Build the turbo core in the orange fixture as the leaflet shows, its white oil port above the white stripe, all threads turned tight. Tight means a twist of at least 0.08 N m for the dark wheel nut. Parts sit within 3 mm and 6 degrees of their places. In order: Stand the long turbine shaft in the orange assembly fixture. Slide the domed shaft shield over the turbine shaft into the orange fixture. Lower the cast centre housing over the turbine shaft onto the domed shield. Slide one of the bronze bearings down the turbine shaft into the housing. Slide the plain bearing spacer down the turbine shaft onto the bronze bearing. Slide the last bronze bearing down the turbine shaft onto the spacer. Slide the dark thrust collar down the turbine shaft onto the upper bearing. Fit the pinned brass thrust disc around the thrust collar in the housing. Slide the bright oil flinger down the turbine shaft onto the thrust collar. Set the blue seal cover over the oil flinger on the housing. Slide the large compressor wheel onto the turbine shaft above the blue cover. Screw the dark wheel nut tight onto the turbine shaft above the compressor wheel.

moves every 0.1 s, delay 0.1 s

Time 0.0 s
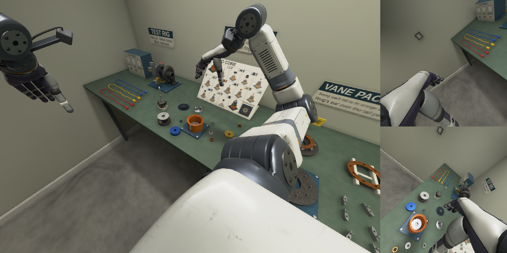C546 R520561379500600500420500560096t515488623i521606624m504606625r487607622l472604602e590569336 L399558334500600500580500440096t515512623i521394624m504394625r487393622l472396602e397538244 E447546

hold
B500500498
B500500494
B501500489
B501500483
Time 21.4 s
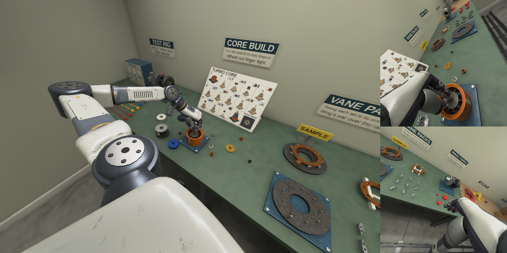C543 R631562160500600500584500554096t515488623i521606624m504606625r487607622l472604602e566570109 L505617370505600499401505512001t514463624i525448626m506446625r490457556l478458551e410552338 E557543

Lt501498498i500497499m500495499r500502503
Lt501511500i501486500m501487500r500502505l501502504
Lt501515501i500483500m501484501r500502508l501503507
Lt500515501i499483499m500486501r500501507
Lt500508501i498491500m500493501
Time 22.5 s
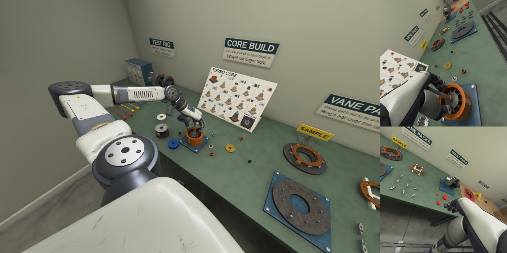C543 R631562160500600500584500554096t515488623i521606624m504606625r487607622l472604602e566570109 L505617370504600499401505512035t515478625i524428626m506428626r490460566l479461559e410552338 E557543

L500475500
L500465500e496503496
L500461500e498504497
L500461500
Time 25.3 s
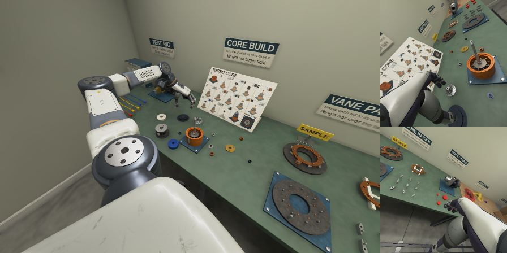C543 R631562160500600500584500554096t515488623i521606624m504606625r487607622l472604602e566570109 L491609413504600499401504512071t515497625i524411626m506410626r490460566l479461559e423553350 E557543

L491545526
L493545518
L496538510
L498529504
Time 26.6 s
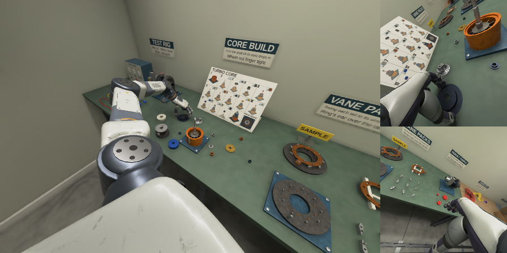C543 R631562160500600500584500554096t515488623i521606624m504606625r487607622l472604602e566570109 L488636423502600500401502512071t515497625i524411626m506410626r490460566l479461559e439559359 E557543

L500505500
Lt499498500
Lt500499500m500501500
Lt500492500i500504500m500505499r500500499l500500499
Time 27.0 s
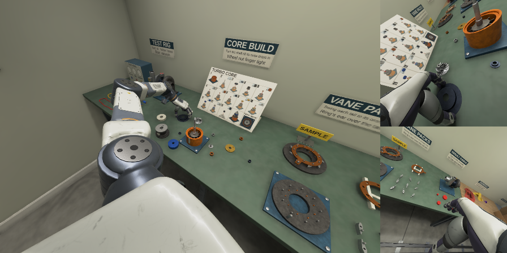C543 R631562160500600500584500554096t515488623i521606624m504606625r487607622l472604602e566570109 L488637424501600500401501512072t515498625i524411626m506410625r490460566l479461559e440560359 E557543

Lt500485500i500507500m500508499r500500497l501500497
L500505500t501479499i499510500m500510499
Lt501479499m500509499r500500497
Lr500500497l501499497
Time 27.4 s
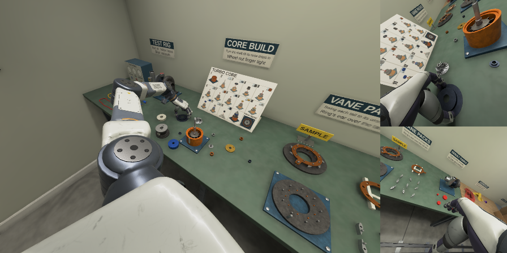C543 R631562160500600500584500554096t515488623i521606624m504606625r487607622l472604602e566570109 L487637424501600500401501511063t515494624i523418626m506414625r490460563l479461557e440560359 E557543

Li500504500
Lr500500497
Lr500500497l500500498
Ll500500498
hold
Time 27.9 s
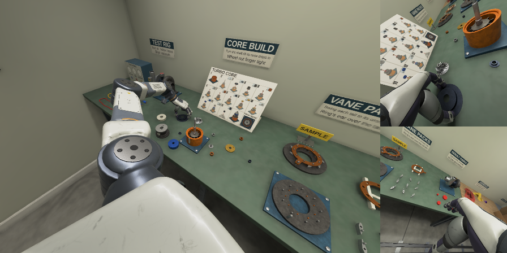C543 R631562160500600500584500554096t515488623i521606624m504606625r487607622l472604602e566570109 L487637424501600500401501511063t515494625i523418626m506414625r490460560l479460554e440560359 E557543

Lr500499498l500499499
L502504500
L502499500
L502492499r499499499l500499499
L501478499
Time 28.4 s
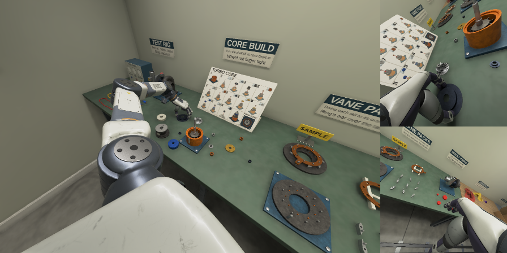C543 R631562160500600500584500554096t515488623i521606624m504606625r487607622l472604602e566570109 L488637423501600500401501512062t516493625i523417626m506414625r491459557l479459552e440560359 E557543

L500464497
L502453491r500498499
L505448485
L508449478
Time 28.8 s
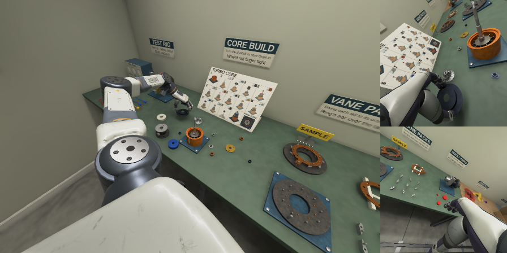C543 R631562160500600500584500554096t515488623i521606624m504606625r487607622l472604602e566570109 L488622421502600500401502512062t516492625i523416626m506413625r490458556l478458551e434556356 E557543

L510452471e475496485
Re502502501 L512457464499501500500e476500483
L514461459e477501483
L517468454e478500484
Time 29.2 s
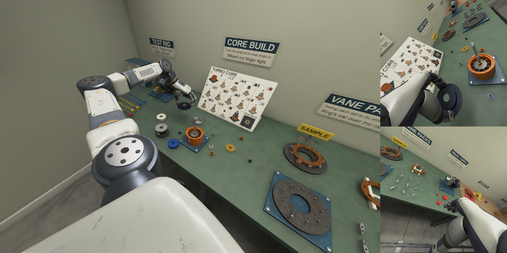C543 R631561160500600500584500554096t515488623i521606624m504606625r487607622l472604602e567570109 L493602408502600500401502512062t516492625i523416626m506413625r490457556l478458551e423553349 E557543

L517474451e481500484
L518480448e483500485
L518486448e486500485
L517493453e490502488
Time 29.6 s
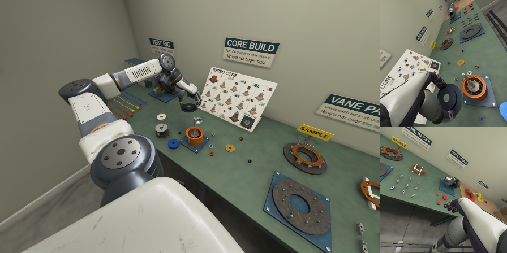C543 R631562160500600500584500554096t515488623i521606624m504606625r487607622l472604602e566570109 L501592385501600500401501512062t516492625i523416626m506413625r490457556l478458551e413554341 E557543

L515498460
L510502471
L506502482
L503502491
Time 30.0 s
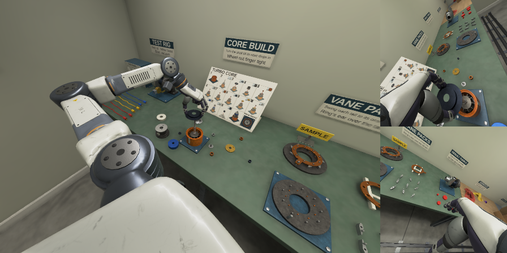C543 R631562160500600500584500554096t515488623i521606624m504606625r487607622l472604602e566570109 L505591372502600500401502513062t516492625i523416626m506413625r490457556l478458551e411554339 E557543

L502502496
L501501498
hold
hold
hold
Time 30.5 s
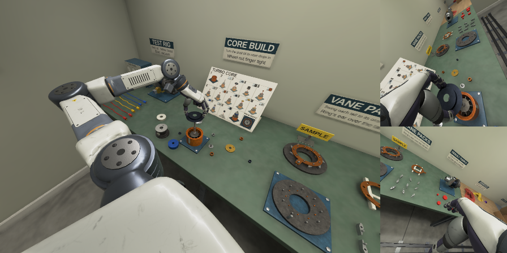C543 R631562160500600500584500554096t515488623i521606624m504606625r487607622l472604602e566570109 L506592370502600499401502513062t516492625i523416626m506413625r490457556l478458551e410554338 E557543

L501502500502500504500
L503506499503500508500
L503516499502500507500
L502526500
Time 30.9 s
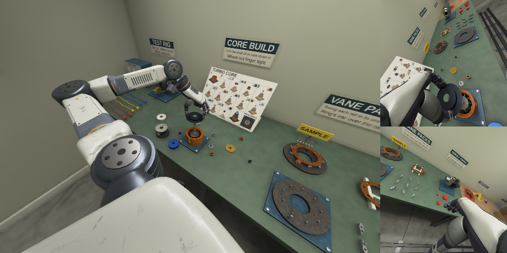C543 R631562160500600500584500554096t515488623i521606624m504606625r487607622l472604602e566570109 L506595370494600502401494512062t516492625i523416626m506413625r490457556l478458551e412553341 E557543

L500533500
L499535500
L499536500
L500535500
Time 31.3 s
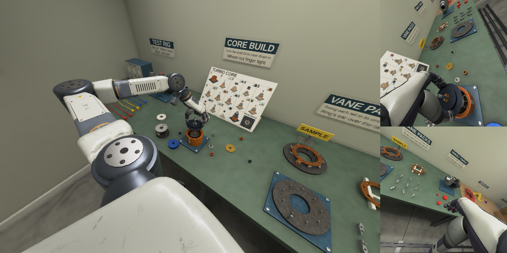C543 R631562160500600500584500554096t515488623i521606624m504606625r487607622l472604602e567570109 L506607370494600502401493512062t516492625i523416626m506413625r490457556l478458551e413553340 E557543

L501528500
L500520500
L499512500
L499507500
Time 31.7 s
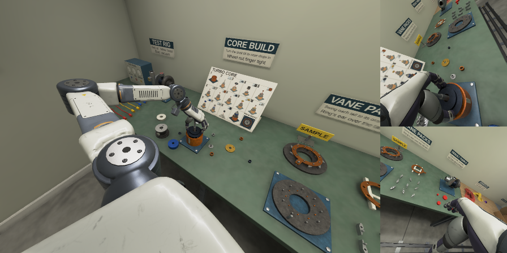C543 R631562160500600500584500554096t515488623i521606624m504606625r487607622l472604602e566570109 L506618370494600502401493512062t516492625i523416626m506413625r490457556l478458551e413552341 E557543

hold
hold
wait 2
L501501501
hold
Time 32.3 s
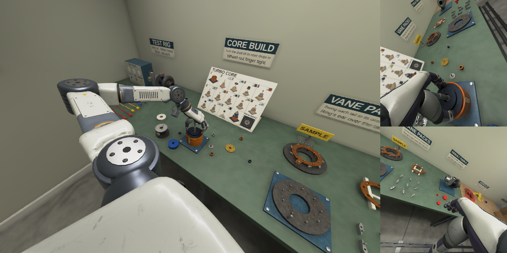C543 R631562160500600500584500554096t515488623i521606624m504606625r487607622l472604602e566570109 L506619370494600502401493512062t516492625i523416626m506413625r490457556l478458551e414552342 E557543

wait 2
Lt500485499i500504500m500508499r500500501
L500500500t500493500i500499500m500503500r500501502l500500503
Lt499502500i500495500m500498500r500501505l501502507
Lt499505500i500493500m500496500r500502506l500501505
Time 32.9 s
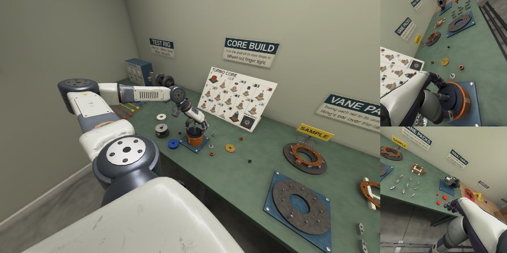C543 R631562160500600500584500554096t515488623i521606624m504606625r487607622l472604602e566570109 L507619371494600502401494512062t516492625i524416626m506413625r490458557l478459552e414552342 E557543

Lt499506500r500501504l500501503
Ll500500502
Lr500500502
hold
Lr500500502l500500501
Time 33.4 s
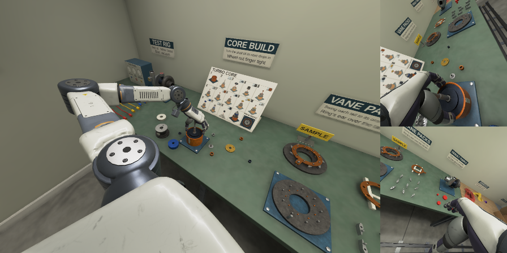C543 R631562160500600500584500554096t515488623i521606624m504606625r487607622l472604602e566570109 L507619371494600502401494512073t515497625i524409626m506409625r490459563l478460558e414552342 E557543

Lr500500502
hold
Ll501501501
Lr500501501
L500498500t500507500i500493500m500493500
L500490500e498503499
L500479500e497504497
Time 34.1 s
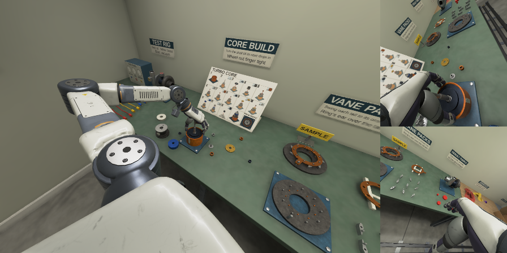C543 R631562160500600500584500554096t515488623i521606624m504606625r487607622l472604602e566570109 L506618370494600502401493512080t514501625i524405626m507406626r490460566l479461560e414552342 E557543

L500466500
L499456500
L497449501
L492450503
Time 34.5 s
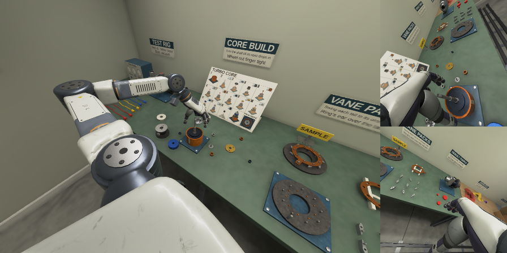C543 R631562160500600500584500554096t515488623i521606624m504606625r487607622l472604602e566570109 L506603371494600502401494512087t514505625i524402626m507402625r490460566l479461560e412553340 E557543

L475467508499498499500
L457487513499497499500e478504476
L446503517499496499500e475505470
Re500501500 L445511517499495498500e478506470
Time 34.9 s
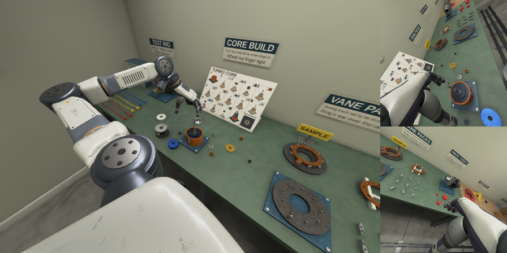C543 R631562160500600500584500554096t515488623i521606624m504606625r487607622l472604602e566570109 L494592374495600502401495510087t514505625i524402626m507402625r490460566l479461560e407553335 E557543

L447517517499494498500e480507470
L450521516500494498500
L452527515500495499500
L454532514500495499500
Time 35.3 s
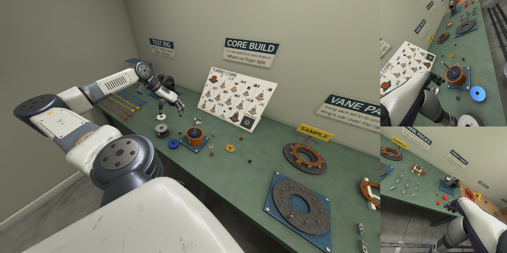C543 R631562160500600500584500554096t515488623i521606624m504606625r487607622l472604602e566570109 L472599381498600500400498501087t514505625i524402626m507402625r490460566l479461560e399556323 E557543

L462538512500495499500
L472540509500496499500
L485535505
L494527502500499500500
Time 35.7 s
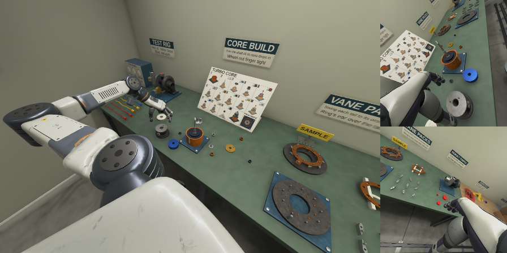C543 R631562160500600500584500554096t515488623i521606624m504606625r487607622l472604602e567570109 L458615386500600500400500495087t514505625i524402626m507402625r490460566l479461560e396559317 E557543

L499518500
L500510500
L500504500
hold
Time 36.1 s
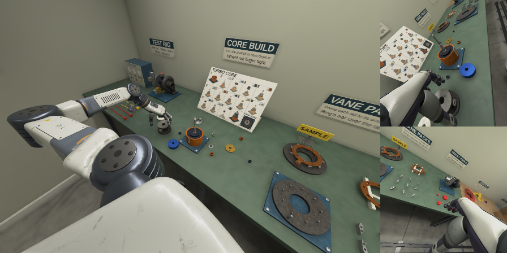C543 R631562160500600500584500554096t515488623i521606624m504606625r487607622l472604602e566570109 L457622386500600500400500495087t514505625i524402626m507402625r490460566l479461560e396561317 E557543

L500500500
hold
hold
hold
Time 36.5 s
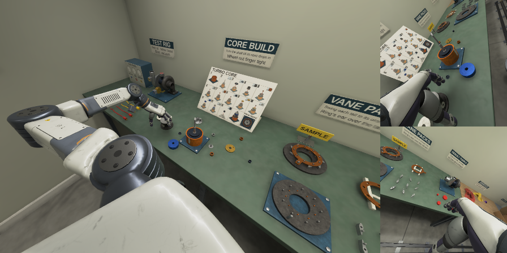C543 R631562160500600500584500554096t515488623i521606624m504606625r487607622l472604602e566570109 L457622386500600500400500495087t514505625i524402626m507402625r490460566l479461560e396561317 E557543

L501491504
L503482510
L507483524
L510491535
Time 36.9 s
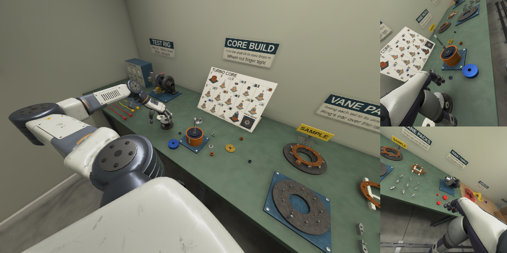C543 R631562160500600500584500554096t515488623i521606624m504606625r487607622l472604602e567570109 L458617389500600500400500495087t514505625i524402626m507402625r490460566l479461560e397560319 E557543

L509504533
L506514521
L502515509
L500510502
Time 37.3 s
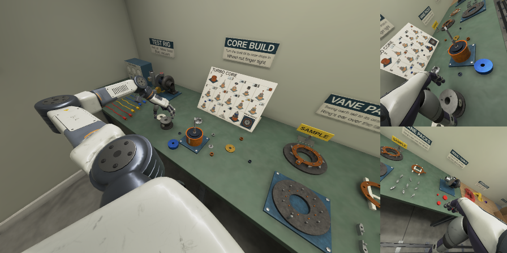C543 R631562160500600500584500554096t515488623i521606624m504606625r487607622l472604602e566570109 L461620400500600499400500495087t514505625i524402626m507402625r490460566l479461560e403559329 E557543

L500505499
hold
hold
hold
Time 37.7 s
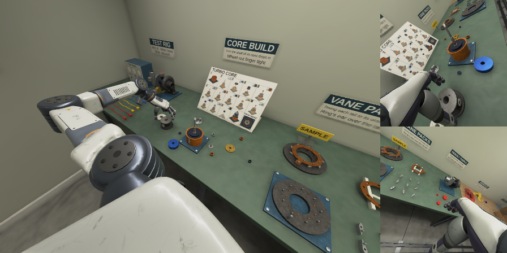C543 R631562160500600500584500554096t515488623i521606624m504606625r487607622l472604602e566570109 L461622400500600500400500495087t514505625i524402626m507402625r490460566l479461560e404560330 E557543

hold
L502502507500499500500
L503505513
L503510511
L501515504501500500500
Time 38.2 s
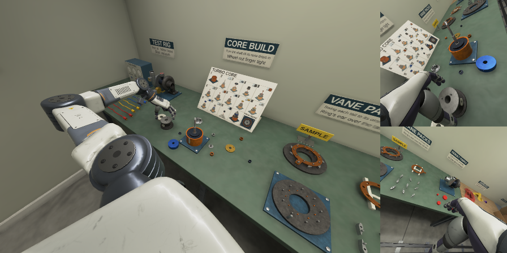C543 R631562160500600500584500554096t515488623i521606624m504606625r487607622l472604602e566570109 L462623404500600500400500494087t514505625i524402626m507402625r490460566l479461560e406560333 E557543

L499514500
L499510499e500505499
hold
hold
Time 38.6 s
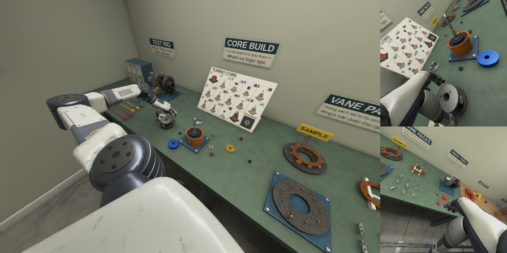C543 R631562160500600500584500554096t515488623i521606624m504606625r487607622l472604602e567570109 L462628404500600501400500494087t514505625i524402626m507402625r490460566l479461560e407561334 E557543

hold
hold
hold
Lt501496500i500503500m500505500
hold
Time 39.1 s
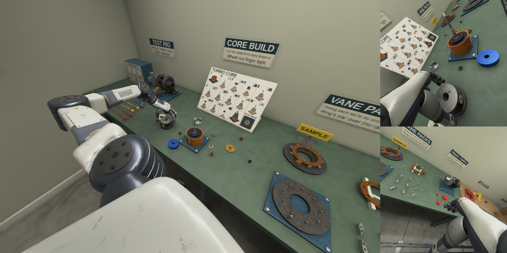C543 R631562160500600500584500554096t515488623i521606624m504606625r487607622l472604602e566570109 L462628404500600501400500494087t514505625i524402626m507402625r490460566l479461560e407561333 E557543

Lm500505500
Lt500497500i500503500m500505500
Lt500496500m500505500
Li500503500m500505500
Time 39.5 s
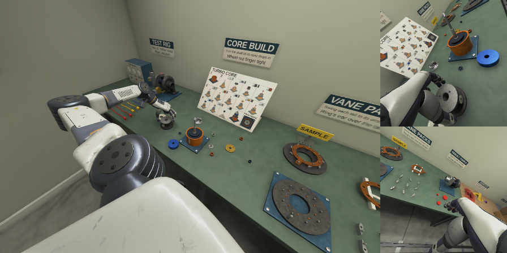C543 R631562160500600500584500554096t515488623i521606624m504606625r487607622l472604602e566570109 L462628404500600501400500494077t515500625i524407626m506409625r490460566l479461560e407561333 E557543

Lt500497500i500503500m500505500
Lt500497500m500505500
Lt500497500i500503500m500499500
Lt500497500m500499500
Lt500502500i500502500
Li500503500
Lt499500500i500498500
Lt500486500i500504500m500507499r500500499l500500499
Lt501472498i499511500m500513498r500500497l500500497
Lt502464494i499517499m499517497l501500497
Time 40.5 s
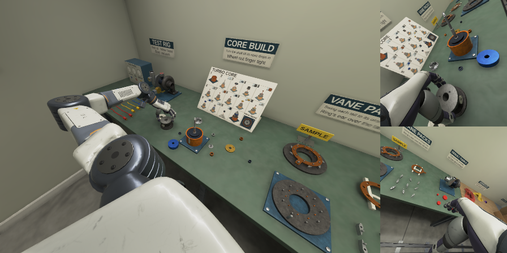C543 R631562160500600500584500554096t515488623i521606624m504606625r487607622l472604602e566570109 L462628404500600501400500494068t515495625i524411626m506412625r490460566l479461559e406561333 E557543

L500497500r500500497
L501492500t502465494i499517499m500519497r500500497l501499497
L502481500
L502468499500501500500r500500497
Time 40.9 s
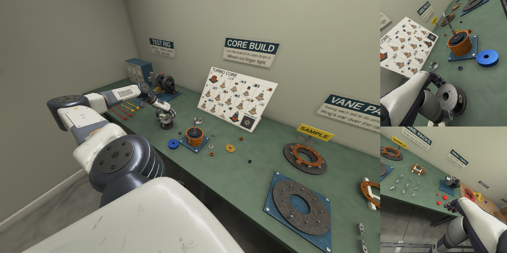C543 R631562160500600500584500554096t515488623i521606624m504606625r487607622l472604602e567570109 L462628403500600500400500494064t515492625i524412626m505413625r490460562l479461556e406561333 E557543

L504456495m500519496r500500497l500500498
L510445492500502500500
L517442487500503500500r500499497l500500498
L523445483500504500500
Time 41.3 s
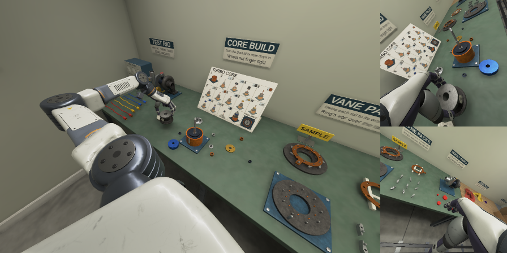C543 R632562160500600500584500554096t515488623i521606624m504606625r487607622l472604602e567570109 L464612402500600500400500496064t515492625i525413626m506413625r491460559l479460553e405559331 E557543

L528452478500504500500
L533457475500504499500r499499499l500499499e503500504
L537463472500504500500e505500507
L541467470500505500500e507499509
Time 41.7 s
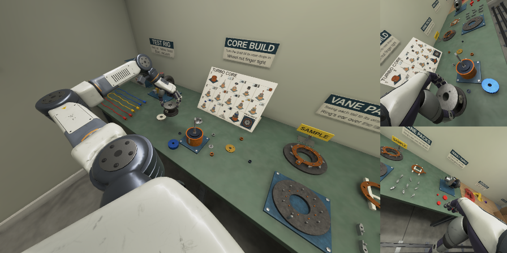C543 R631562160500600500584500554096t515488623i521606624m504606625r487607622l472604602e567570109 L475593394500600500400500501064t515492625i525413626m506413625r490459557l479460552e405557331 E557543

L543475467500504500500i497517498r500498499l500499499e508498510
L544481467500504499500
L542488468499503499500
L537493472499503499500
